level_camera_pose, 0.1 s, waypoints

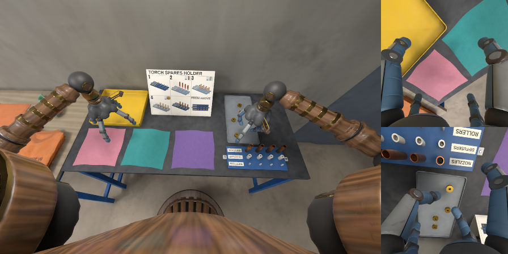R 327 710 425, -3 100 1, -76 -3 65, 45, tips 0 -25 179, 116 0 176, 0 40 181, -116 0 176. L -424 680 439, 0 100 0, 100 0 -3, 195, tips 0 110 179, 110 0 179, 0 -110 179, -110 0 179. Base. Camera 848, 0 86 51, 100 0 0
R582677356497600501424497565045t500500500i500500500m500500500r500500500 L394670360500600500600500497195t500500500i500500500m500500500r500500500 B500500500

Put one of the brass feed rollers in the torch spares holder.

R575680360500600500431500573044i498500500m500499499r501500500 B501500500
